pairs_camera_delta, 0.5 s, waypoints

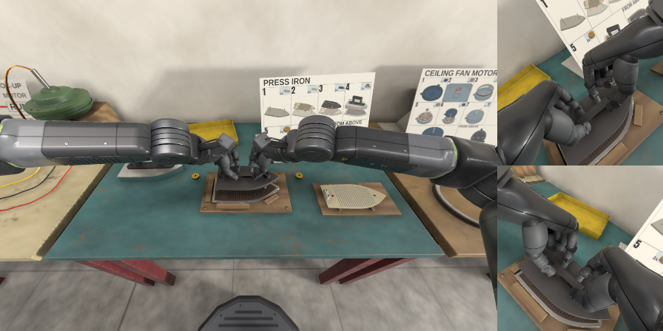R 14 22 498, -32 73 60, -34 -68 64, 3, tips 16 34 124, 16 60 126, 6 45 63, -10 42 56, -22 42 51. L -38 22 496, 33 71 63, -27 70 -66, 3, tips 17 -34 124, 16 -60 125, 6 -45 63, -10 -41 57, -22 -41 52. Base. Head 0 37. Camera 478, 0 -68 -73

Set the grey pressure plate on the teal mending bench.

R: position x=+0 y=-9 z=-9 rotation rx=-0.1 ry=-0.2 rz=-0.2 grip=-3 thumb thumb_x=+2 thumb_y=+28 thumb_z=-13 index index_x=+6 index_y=-31 index_z=-16 middle middle_x=+0 middle_y=-1 middle_z=+0 ring ring_x=+0 ring_y=+0 ring_z=+0 little little_x=+1 little_y=-1 little_z=+0 | L: position x=-1 y=-9 z=-10 rotation rx=+0.0 ry=+0.1 rz=+0.0 grip=-3 thumb thumb_x=+2 thumb_y=-28 thumb_z=-13 index index_x=+6 index_y=+30 index_z=-15 middle middle_x=+0 middle_y=+0 middle_z=+0 ring ring_x=+0 ring_y=-2 ring_z=-1 little little_x=+0 little_y=+0 little_z=+0 | base forward=+0 left=+0 turn_left=+0.0
